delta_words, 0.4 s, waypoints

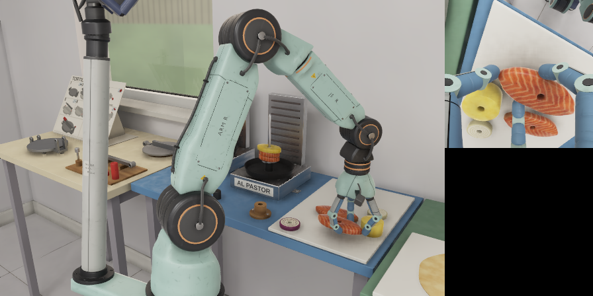R 314 529 927, 0 100 1, -75 0 66, 54, tips 0 -35 146, 31 18 146, -31 17 146. Base. Camera 580, -1 32 95, 100 2 0

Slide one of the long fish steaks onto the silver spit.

R left 44 up 89 away 115 ccw 1 close 14t500506499i488494496m511496497 B500500500
